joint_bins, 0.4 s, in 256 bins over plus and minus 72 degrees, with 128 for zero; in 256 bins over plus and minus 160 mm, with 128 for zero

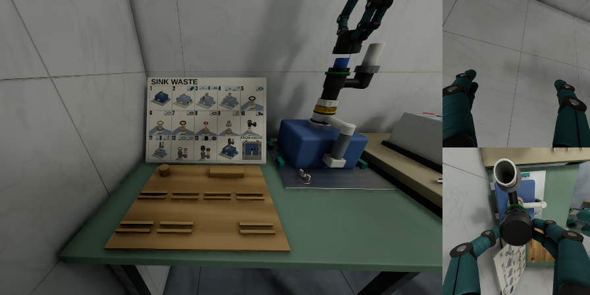R joints 81 95 -44 72 96 -109 -150, 453 -552 357, 1 1 -100, -88 48 0, 48, tips 0 -32 145, 12 33 146, -12 32 146. L joints 164 -17 43 59 98 104 -166, 357 34 901, 91 40 -10, 0 -23 -97, 126, tips 0 75 145, 12 -74 147, -12 -74 147. Torso joints 448. Base. Head -27 29. Camera 186 -42 283, 78 -40 -48, -46 -89 0

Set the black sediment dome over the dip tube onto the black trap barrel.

125 129 128 129 129 132 128 67 128 128 128 128 128 128 128 128 128 128 128 128 128 128 128 128 255 128 128 128 128 128 128 128 128 128 128 128 128 128 128 128
